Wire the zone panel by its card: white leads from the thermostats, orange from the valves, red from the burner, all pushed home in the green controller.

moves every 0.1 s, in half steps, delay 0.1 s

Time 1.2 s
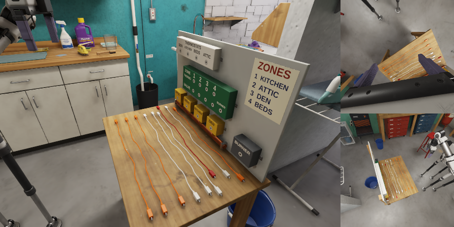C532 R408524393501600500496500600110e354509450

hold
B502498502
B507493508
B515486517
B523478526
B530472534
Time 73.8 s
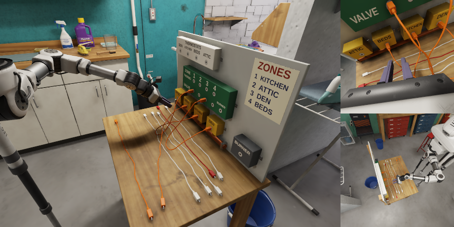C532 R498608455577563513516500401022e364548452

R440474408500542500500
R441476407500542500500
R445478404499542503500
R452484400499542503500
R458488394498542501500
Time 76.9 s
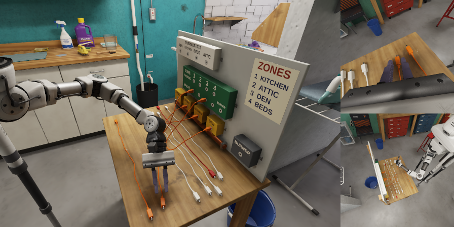C532 R495633344513565425401500483022e419578444

R504538478
R503530489
R501516497
hold
hold
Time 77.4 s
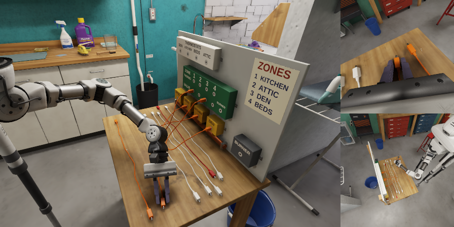C532 R496639341512565425401500484022e421581441

hold
hold
R500500500
R500500500500500500478
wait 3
R500496500
R500480500
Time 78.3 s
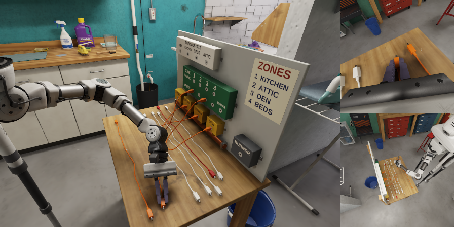C532 R495639341512565425401500484013e421581441

R501460502500498500500
R502442508500488500500
R504434511500476500500
R509434520500468500500
R512442530500464500500
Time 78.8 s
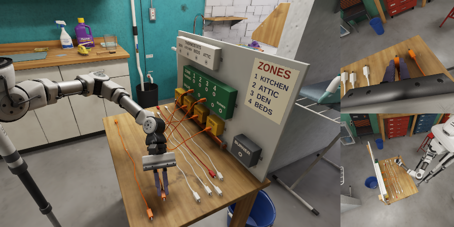C532 R496627343520565427404500473013e418569446

R517450541499462498500
R521458548499462498500
R524462551500462500500
R528466554500460500500
R528468556500460500500e480436502
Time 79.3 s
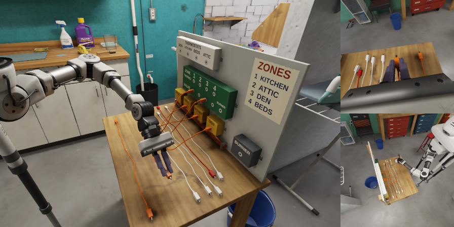C532 R501615355543565438418500443013e411549449

R527470559500460500500e476458503
R527472559500462500500
R527472561500462500500
R525474559500460500500
R526476561500460500500
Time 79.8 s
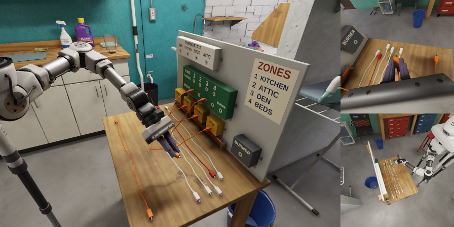C532 R508607370562565456442500418013e404546451

R526476561500460500500
R526476561500462500500
R525474559500462500500
R526474561500460500500
R524476562500460500500
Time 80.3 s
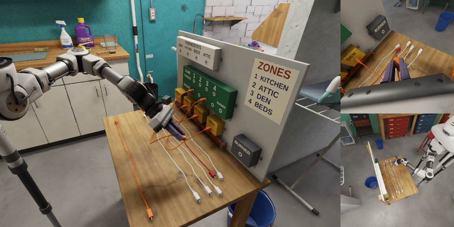C532 R514601386573565480474499404013e402551452

R523476560500462500500
R523474560502462499500
R525476559502462499500e521486493
R526476561502462499500e525488492
R526476561500462500500e527490492
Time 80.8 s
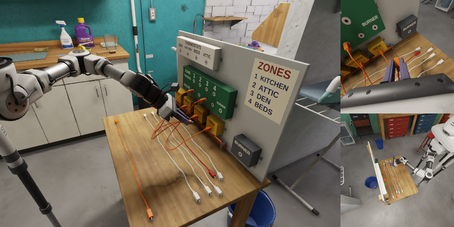C532 R520595402575565506508500400013e405550451

R525480559500460500500e532492490
R531484557500462500500e536492489
R544494553502468499500e547496483
R557504547500476500500e554500479
R557508534500486500500
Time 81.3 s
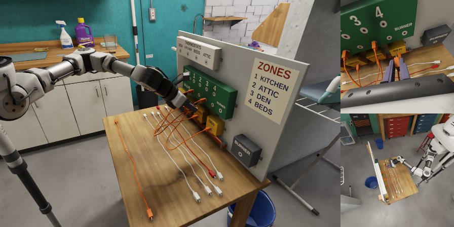C532 R529592417569566529539500408013e416549448

R548504525
R527502512
R509500503
hold
hold
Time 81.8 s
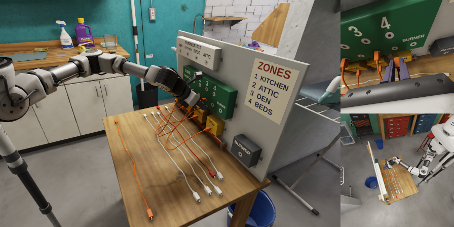C532 R538592421568566532543500410013e420550446

hold
R508498504
R515496508
R518496509
R518496509
R517498507
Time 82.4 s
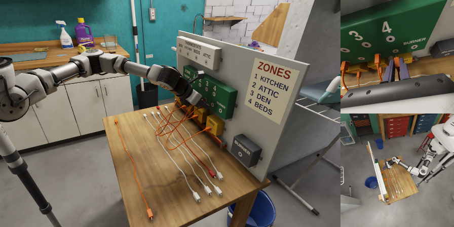C532 R540592423568566532543500410013e422550445

R516498505
R514500506
R513500507
R518498509
R519498509
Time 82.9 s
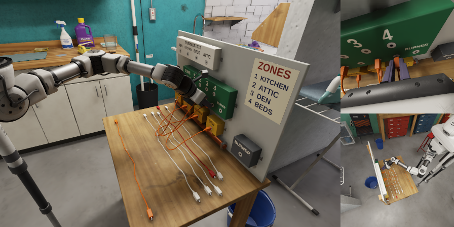C532 R544592424568566532543500410013e424550444

R517498507
R515498508
hold
hold
R508498504
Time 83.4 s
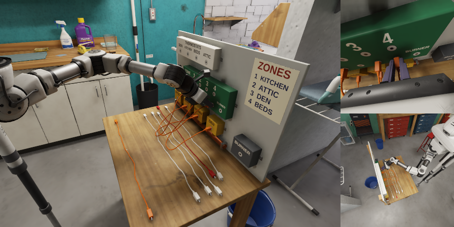C532 R545592425567567531543500409013e424550444

R500498500
R497498499
R497498499501500497500
hold
hold
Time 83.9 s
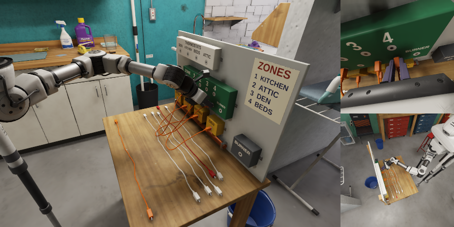C532 R545592425568566532543500410013e424550444

R497498499500500500510
R497498499500500500509
hold
hold
R490498495
R471494488
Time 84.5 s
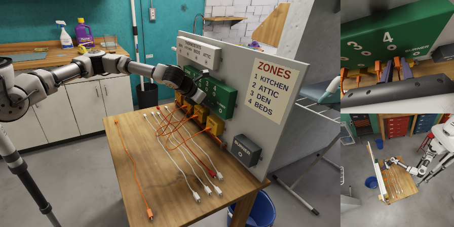C532 R544592424568566532543500410022e423550444

R445490478500494500500
R420488471500484500500e472478511
R403496478500472500500e472484511
R395508500503464501500e467492515
R395520518501460502500e465500515
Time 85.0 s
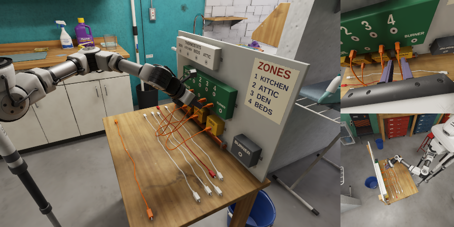C532 R526590419564565541554500416022e415547448

R396526531501458502500
R397528539500458500500
R398528543502458499500
R399528544503458501500e464506511
R399528544501458502500e464472507
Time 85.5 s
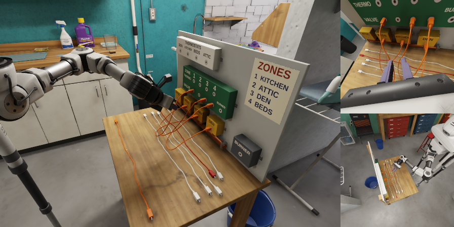C532 R500596427545565561580500441022e406549451

R399528544500458500500e468434499
R399528544502456499500e474424496
R398528543501456502500e472452498
R398528543501458502500e466462500
R398528543500458500500e463478501
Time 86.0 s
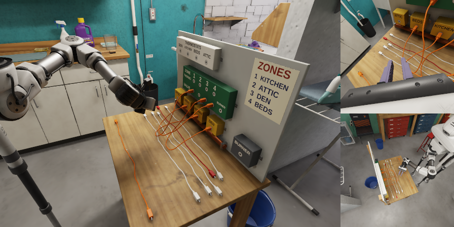C532 R473603438520565573597500474022e397536451

R397528541500458500500e458494505
R399530540500458500500e463486501
R401532539503460501500e465486501
R405538538503460501500e460506506
R407546538500458500500e458528507
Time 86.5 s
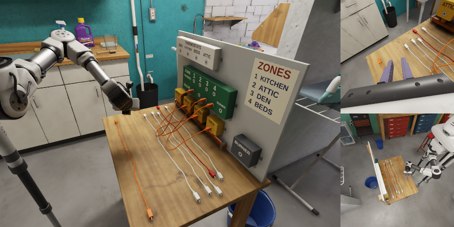C532 R447611448492564576599500510022e387534452

R413556538500458500500
R423566535500460500500
R442566529500468500500
R463560522500482500500
R483542514
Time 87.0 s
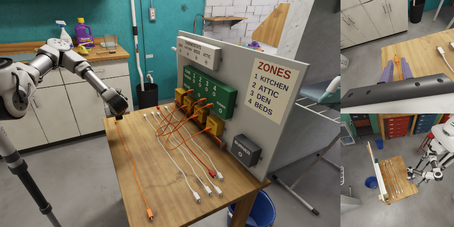C532 R428627457468564569591500542022e379544454

R495520506
R500504500500500500500
hold
hold
hold
R497506509
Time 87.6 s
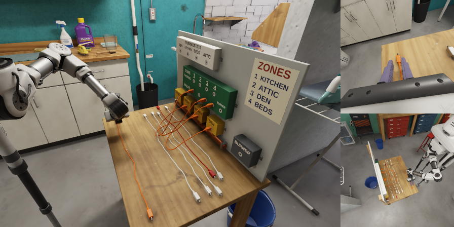C532 R427631458467564569590500543022e379546454

R493516519
R489532526500502500500
R486542529
R490540522
R493530513
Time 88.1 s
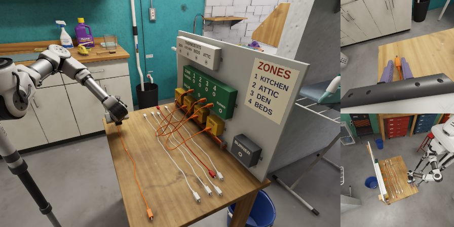C532 R424638464467564569591500542022e377549454

R499516503
hold
hold
hold
hold
R500500500500500500478
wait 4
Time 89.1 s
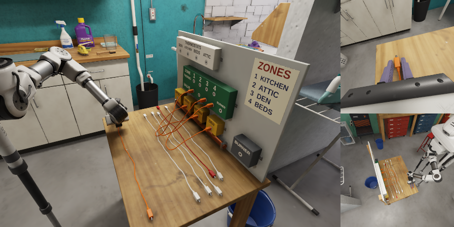C532 R424641464468564569591500542013e377550454

hold
R500490500
R500472500
R503450497500508500500
R508436491500518500500
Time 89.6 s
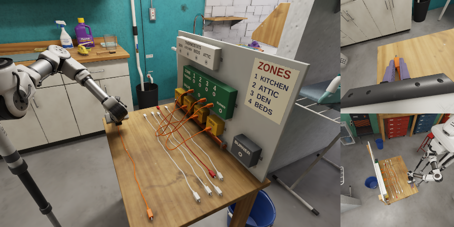C532 R425635464469564570591500540013e375546454

R517432495500528500500
R530440501500534500500
R543454510500538500500
R554468519502538499500
R563478526502538499500e494478494
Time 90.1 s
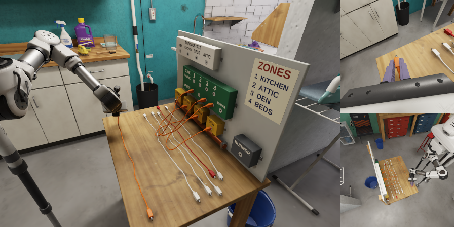C532 R433621465491564576599500512013e371532451

R566486530500538500500e485502498
R566490530500538500500e481504500
R564494530500540500500e486496496
R565494532500540500500e492488494
R564494530500538500500e494486495
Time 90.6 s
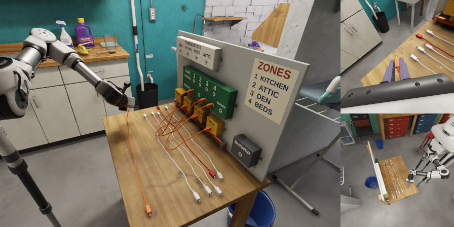C532 R450619473517564575597500477013e369531450

R564496530500538500500e487500500
R565500528500538500500e478522505
R565500528499538498500
R563498528499538498500
R563498528500538500500e499508503
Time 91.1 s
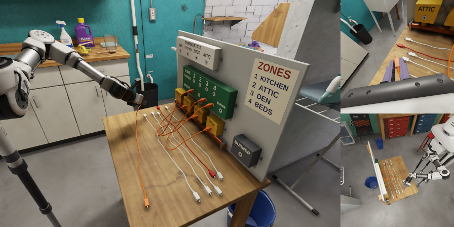C532 R467618480542563565584500446013e367533450

R563498526500540500500e499522504
R563500526500540500500
R561500527500538500500e510518505
R563500526500538500500e521514506
R562502524499538498500e529510506
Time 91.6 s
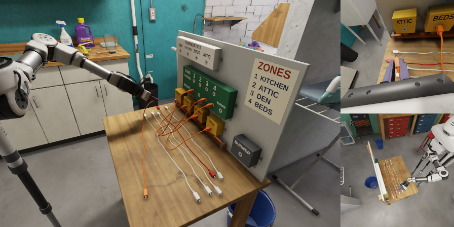C532 R483618488561563547561501421013e369537452

R567504525499534498500e550500505
R572508528500528500500e575492504
R570508528500518500500e580486500
R558504526e570490497
R537500518502502499500e545494496
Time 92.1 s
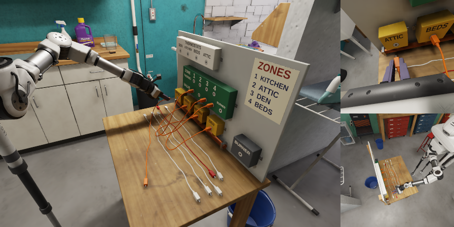C532 R500620495570563533543500410013e386535452

R517500507e518500498
R503500501500500500500
hold
hold
hold
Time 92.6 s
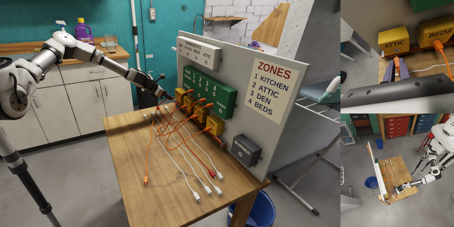C532 R502620496570563533543500410013e389535452

hold
hold
R498502501
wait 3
R506502500
R515504502
R520504502
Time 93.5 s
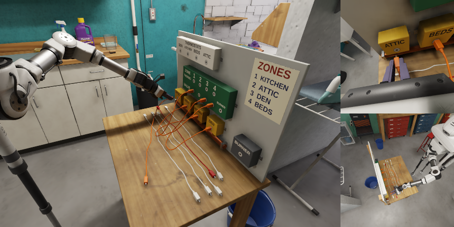C532 R503621496570563533543500410013e390535452

R518502505
R514500506
R514500506
R514500506
R515498508
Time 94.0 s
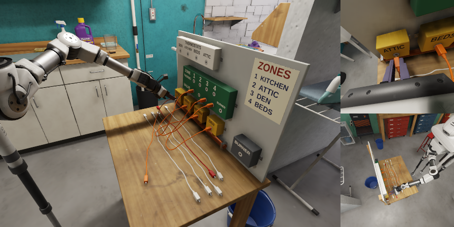C532 R507621497570563533543500410013e395535451

R517498507
R522496510501500497500
R520494510
R519494509
R515494508
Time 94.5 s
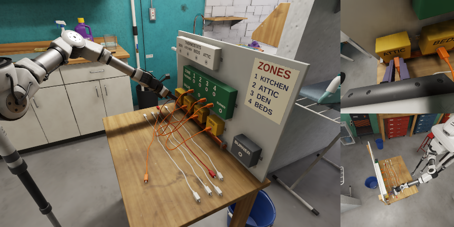C532 R509622498569564533543500410013e399533450

hold
hold
R507498502
R500500500
R498500501
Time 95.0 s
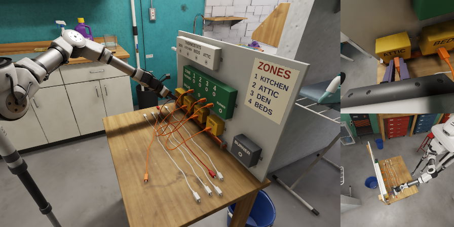C532 R509622498570564533543500410013e398535451

hold
hold
R500500500500500500513
hold
hold
hold
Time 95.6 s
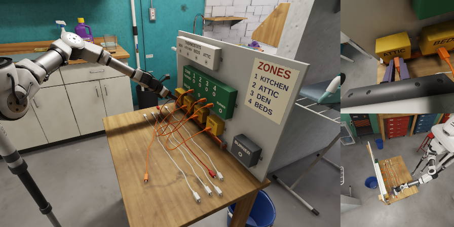C532 R509622498570563533542500409019e397536451

hold
hold
hold
Re487518506
R497502499e476530510
Re470540512
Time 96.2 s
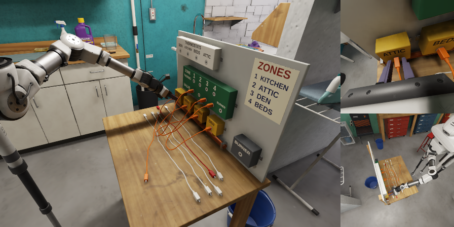C532 R508622498570563533543500410026e394539452

R499502498e470550512
Re472556511
R499502498e467564508
R487496493500500500500e459554509
R469488487e451524503
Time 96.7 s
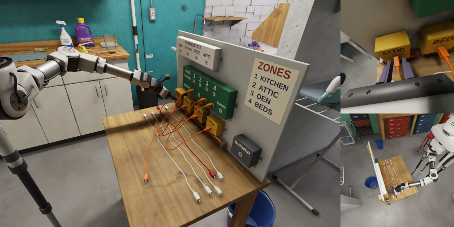C532 R508622497570563533543500410026e386553454

R449470478500506500500e437480499
R430462465500516500500
R429460453498526501500
R438466444499532503500
R449476432499536503500e439468486
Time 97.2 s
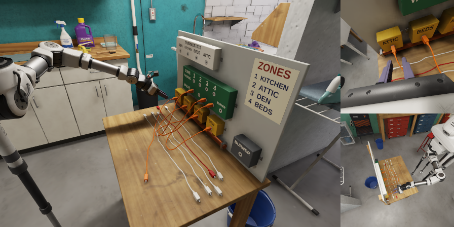C532 R492612488575563522528500404026e370540452

R459488416498538501500
R465494402498542501500
R471496396500542500500
R475498395498542501500
R478502396498542501500
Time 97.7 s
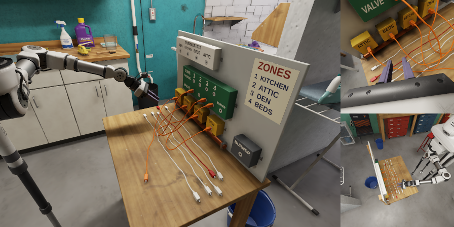C532 R484610464577563496494501400026e353550450

R480504395498542501500
R479504393498542501500
R479502393498542501500
R480502395498542501500
R478504396499540503500
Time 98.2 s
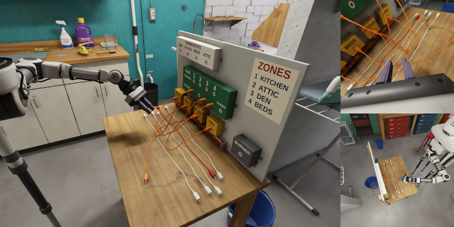C532 R478610437570563468458501409026e349560448

R478504398501540502500
R478504398500540500500
R480504397498540501500
R484504396499540503500
R488504397501542502500
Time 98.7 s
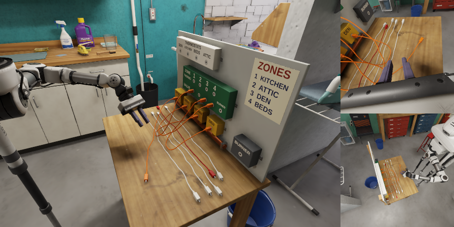C532 R473611410554564446429500430026e352565449

R493508399500542500500
R500508399498540501500
R509514403498540501500
R520526410501540502500
R523542421501540502500
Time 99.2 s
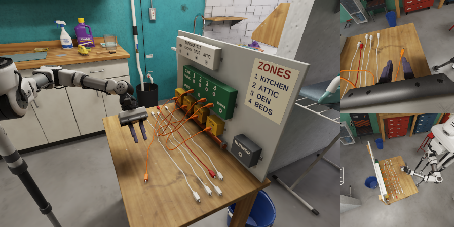C532 R474614385531564430408500460026e371569453

R517560434500540500500
R512568450500532500500
R507562468500518500500
R503544484
R501522496
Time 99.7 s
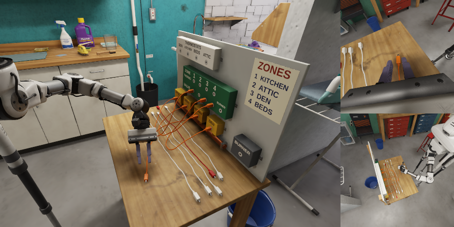C532 R477629373514564424402500482026e387579451

R500506500
hold
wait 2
R502506493
R503514482500498500500
R506530473
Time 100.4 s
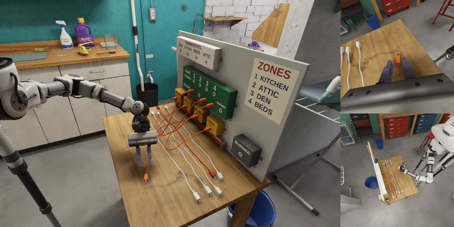C532 R478631372515564425402500481026e388579451

R507540468500496500500
R504540478
R501530489
R501516497
hold
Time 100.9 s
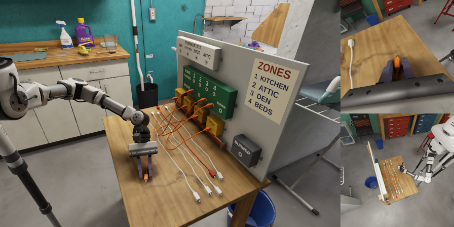C532 R479639367516564425402500479026e390584450

R500502500
hold
hold
R500502500500500500474
hold
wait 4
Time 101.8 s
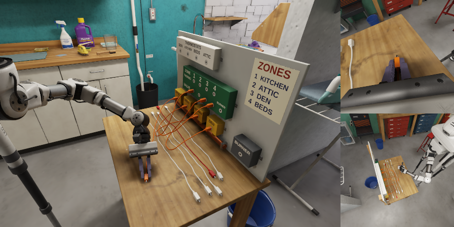C532 R479639367516564425402500479013e390584450

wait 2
R498490501
R498470501
R501446504500494500500
R503432510500480500500
R507430521500468500500
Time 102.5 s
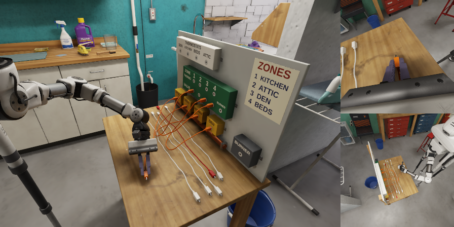C532 R479632367518564426403500476013e388578451

R512436530500462500500
R521444541500460500500
R526452550500460500500
R530460556500460500500
R531464557500460500500
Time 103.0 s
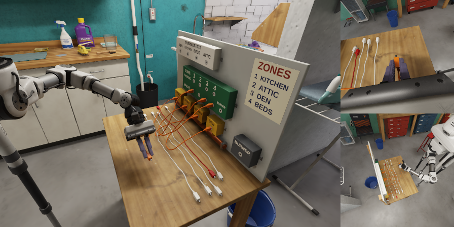C532 R483617377542565436417499445013e378565454

R534466561500460500500
R534468561501460497500
R534468563501460497500
R532470563500460500500
R533470565500458500500
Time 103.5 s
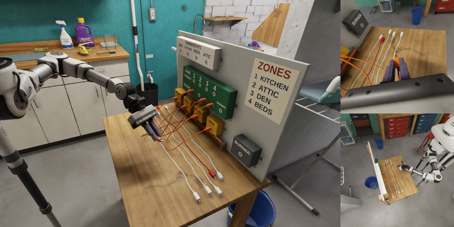C532 R492608393562564455441500419013e375549454

R533472565500458500500e503450495
R533472565502460499500e501474497
R533472565500460500500
R531474566500458500500
R531474566500458500500
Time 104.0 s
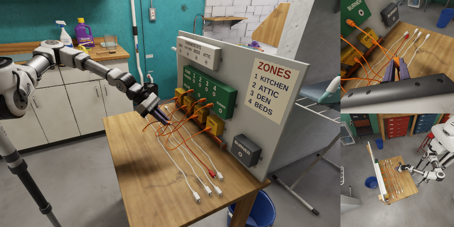C532 R500601410573565479474499404013e376543453

R531474566500458500500
R531472564500460500500
R531474564502460499500
R531476564502458499500
R531476564501458497500
